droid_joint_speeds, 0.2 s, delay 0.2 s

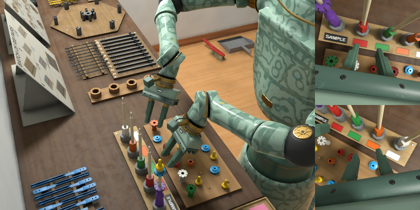R joints 87 33 -95 104 -141 65 22, 549 -58 882, 41 33 -85, 63 -77 1, 36. L joints 88 27 -100 102 70 -86 -70, 562 89 866, 52 -1 -85, -1 -100 1, 36. Torso joints 292. Base. Camera 864 734 1706, -29 -69 -66, -92 38 0

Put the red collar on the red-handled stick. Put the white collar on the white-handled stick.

[-0.17, 0.17, -0.19, 0.49, -0.17, -0.14, -0.19, 0.67, -0.12, -0.21, -0.07, -0.01, -0.01, -0.17, 0.29, 0.67, -0.001, 0.000, 0.000, 0.00]
